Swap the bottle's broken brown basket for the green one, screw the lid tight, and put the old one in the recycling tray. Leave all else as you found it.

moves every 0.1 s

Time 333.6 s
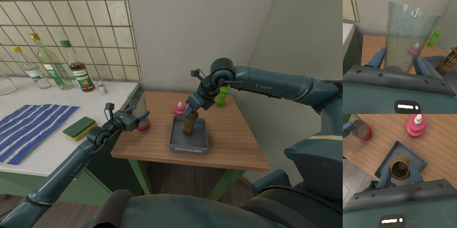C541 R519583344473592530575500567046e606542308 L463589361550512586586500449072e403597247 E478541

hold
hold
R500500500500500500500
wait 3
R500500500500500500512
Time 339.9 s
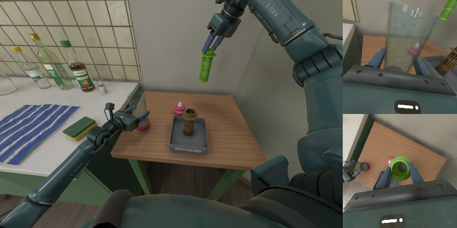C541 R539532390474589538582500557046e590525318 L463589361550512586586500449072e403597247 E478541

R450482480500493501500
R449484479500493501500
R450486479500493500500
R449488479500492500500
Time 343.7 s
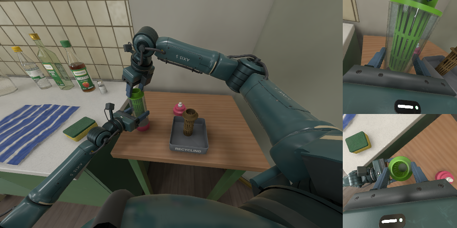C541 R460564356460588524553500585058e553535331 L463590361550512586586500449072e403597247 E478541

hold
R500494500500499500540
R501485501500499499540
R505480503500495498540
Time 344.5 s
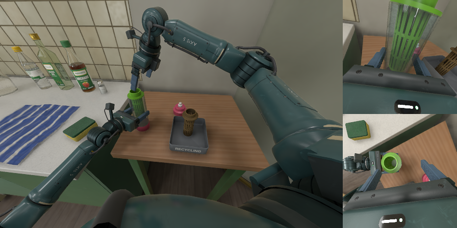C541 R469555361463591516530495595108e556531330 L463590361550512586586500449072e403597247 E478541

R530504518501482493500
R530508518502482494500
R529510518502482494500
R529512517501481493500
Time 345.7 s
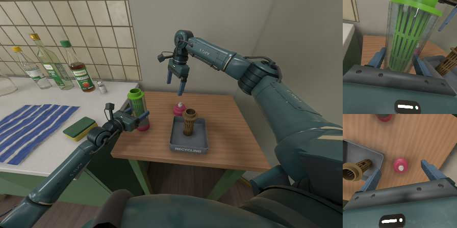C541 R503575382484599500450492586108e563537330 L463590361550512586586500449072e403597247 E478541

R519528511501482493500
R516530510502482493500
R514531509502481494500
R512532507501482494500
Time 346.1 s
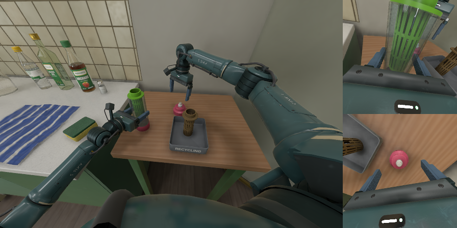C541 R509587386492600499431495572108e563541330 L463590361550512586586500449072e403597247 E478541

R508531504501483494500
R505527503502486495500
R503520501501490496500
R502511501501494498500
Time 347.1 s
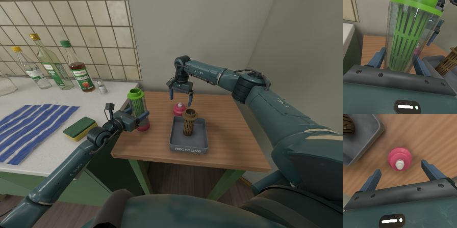C541 R512599387500600500416500554108e561546330 L463590361550512586586500449072e403597247 E478541

R500517499500500499487
R500524500
R500527500
R500527500
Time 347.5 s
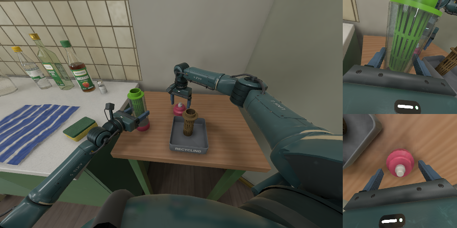C541 R512608387501600500416500554095e560549330 L463590361550512586586500449072e403597247 E478541

R500524500
R500519500
R500512500
R500505500
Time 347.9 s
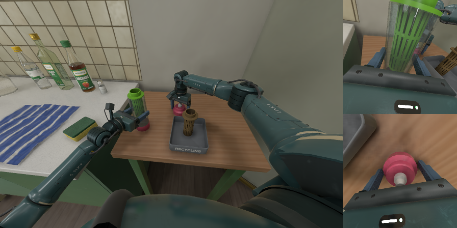C541 R512616387500600500416500554095e559553330 L463590361550512586586500449072e403597247 E478541

hold
R500500500500500500482
hold
hold
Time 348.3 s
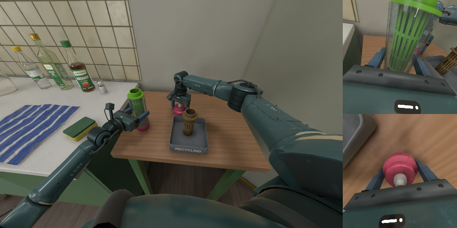C541 R512617387500600500416500554086e559553330 L463590361550512586586500449072e403597247 E478541

hold
R500499500500499500500
R500493500500497500494
R500484500500494500500
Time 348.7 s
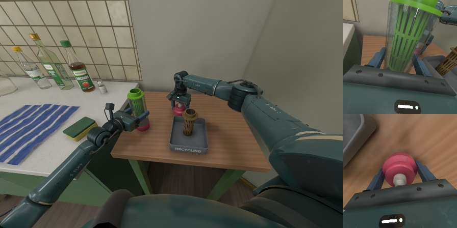C541 R512616387501600500415500553081e560553330 L463590361550512586586500449072e403597247 E478541

R499472499499489500500
R497463498499485500500
R495458497500483500500
R493456496500483500500
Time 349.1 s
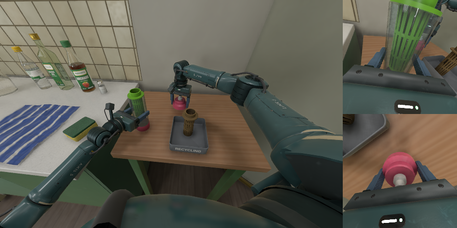C541 R511604387500600500408501538081e561546330 L463590361550512586586500449072e403597247 E478541

R490456495500482500500
R488457493499481500500
R485459491499481500500
R482460489500482500500
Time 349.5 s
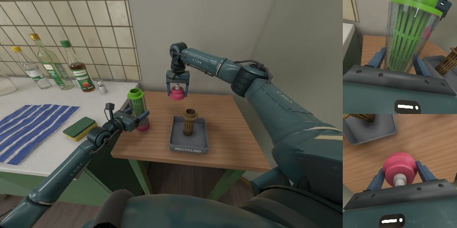C541 R506584384500600500400500509081e558538331 L463590361550512586586500449072e403597247 E478541

R479462487500482500500
R476463486500482500500
R474466484500482500500
R472469482499482500500
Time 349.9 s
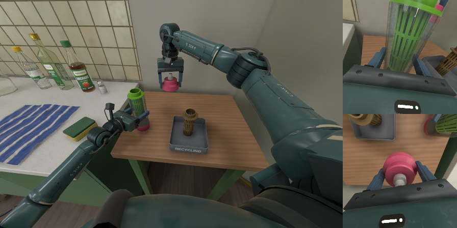C541 R496568378500600500402500482081e552531330 L463590361550512586586500449072e403597247 E478541

R470472481499482500500
R468475481500482500500e478480495
R466478480500481500500e477479493
R465480479500481500500
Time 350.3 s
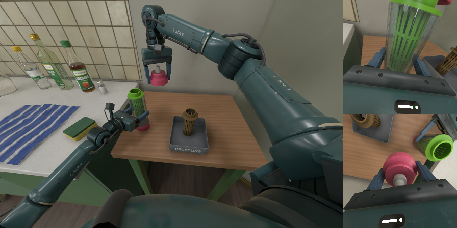C541 R485558370501600500409501459081e542523329 L463590361550512586586500449072e403597247 E478541

R464484478500482500500
R463487477500482500500
R465492478500483500500
R468496480500485500500
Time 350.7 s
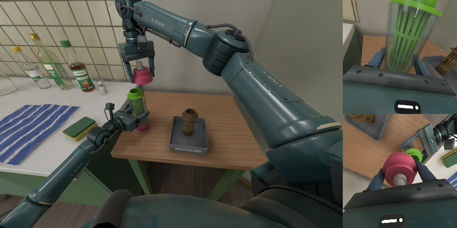C541 R470552361501600500423501436081e530519325 L463590361550512586586500449072e403597247 E478541

R476500485500488501500
R484503491500492501500
R493504496500496500500
hold
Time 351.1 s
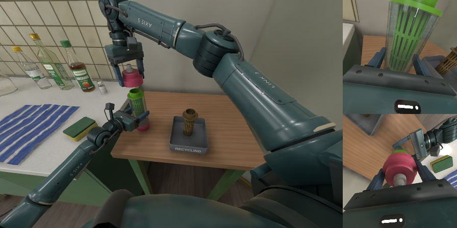C541 R460552355500600500434500425081e525519324 L463590361550512586586500449072e403597247 E478541

hold
hold
R500508500
R500517500
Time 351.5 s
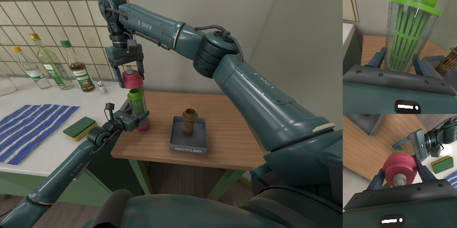C541 R460554355501600500434501425081e525520324 L463590361550512586586500449072e403597247 E478541

R500524501
R501525501499500501500
R500522500
R500517500
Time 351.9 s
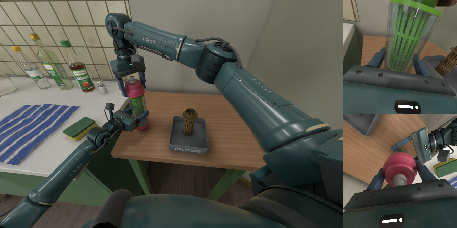C541 R460564355500600499434499425081e528525326 L463589361550512586586500449072e403597247 E478541

R500513500
R501511500
R500510500
R499508500
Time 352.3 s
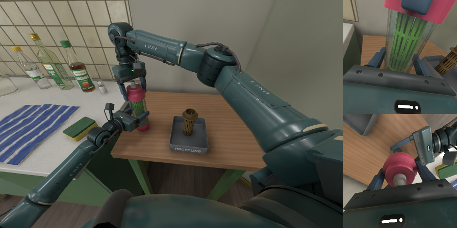C541 R460568355499600500434500425081e529528327 L463590361551512585586500449072e403596247 E478541

R500505500
R500505500499500499500
hold
hold
R500505500499522499500
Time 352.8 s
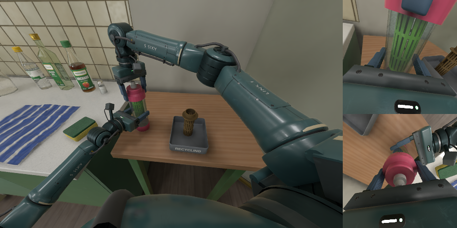C541 R460568356499600500432500427081e529528327 L463590361550512586586500449072e403597247 E478541

R500505500499544500500
R500504500499554500500
R500504500499555500500
R500504500499555500500
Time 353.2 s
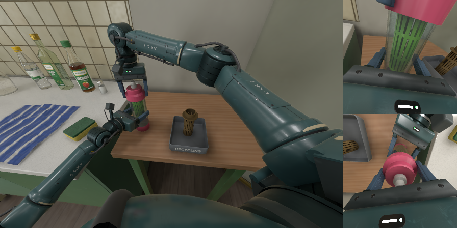C541 R460568355500600500400500494081e529528327 L463590361550512586586500449072e403597247 E478541

R500503500499555500500
R500503500499556500500
R500503500499556500500
R500503500500555500500
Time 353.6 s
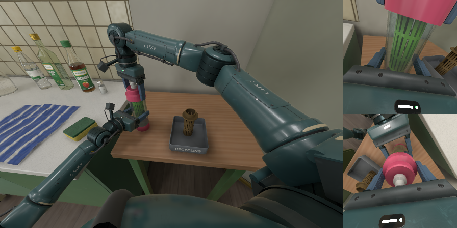C541 R460569355500600500426501567081e528527327 L463590361550512586586500449072e403597247 E478541

R500502500500555501500
R500502500500555501500
R500502500500555500500
R500502500500555500500
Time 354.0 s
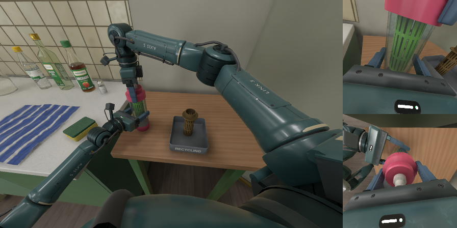C541 R460569355500600499496501600081e528527327 L463590361550512585586500449072e403596247 E478541

R500502500500556500500
R500502500501556500500
R500502500501555500500
R500502500501555500500e501495500
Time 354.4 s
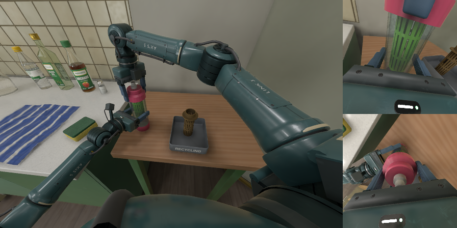C541 R460569355500600499561501579081e529527327 L463589360550512586586500449072e403596247 E478541

R500502500501555500500
R500502500501555500500
R500502500500555499500
R500502500500555499500
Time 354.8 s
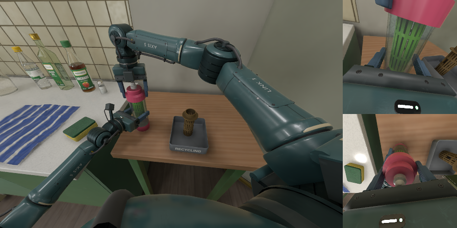C541 R460569356499600499600501502081e529525327 L463590361550512586586500449072e403597247 E478541

R500501500500555499500
R501501499501555499500
R501501499500555499500
R501501499500555499500
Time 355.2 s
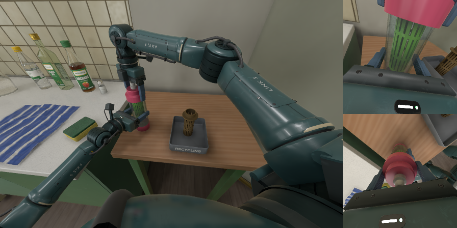C541 R460569356499600499572500430081e530524327 L463590361550512586586500449072e403597247 E478541

R500501500500555499500
R500501499500555499500
R500501499500551499500
R500501499499532499500
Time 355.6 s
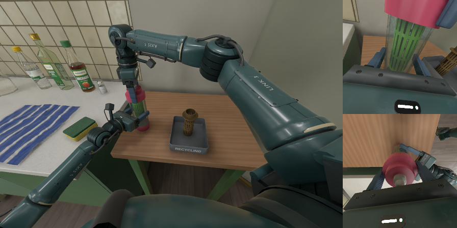C541 R460569355499600500512500401081e530523326 L463590361550512586586499449072e403597247 E478541

R500501500499512499500
hold
hold
R500501499500500499511
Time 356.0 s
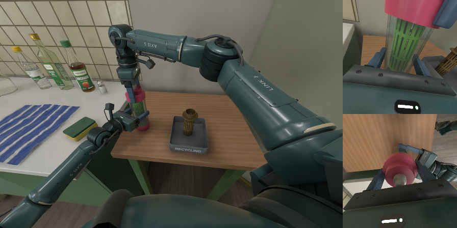C541 R460569356499600500501500400081e529523326 L463590361550512586586499449072e403596247 E478541

hold
hold
hold
R501500500500488500500
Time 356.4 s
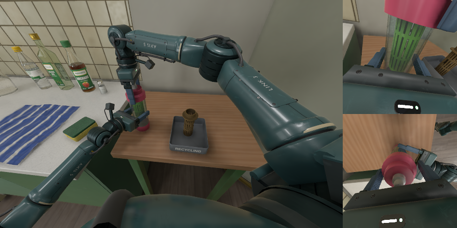C541 R460570355500600500503500400092e529523326 L463590361550512586586500449072e403597247 E478541

R501500500500467500500
R500500500500451500500
R500500500499445500500
R500500500500445500500
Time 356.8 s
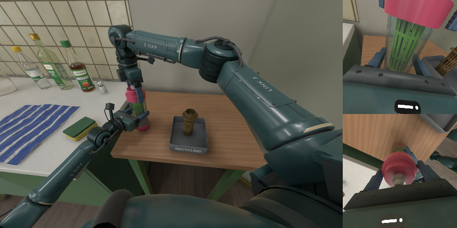C541 R460570355500600499566500425092e529524326 L463590361550512586586500449072e403597247 E478541

R500500500500445500500
R500499500500445500500
R500499500500445500500
R500500500500445500500
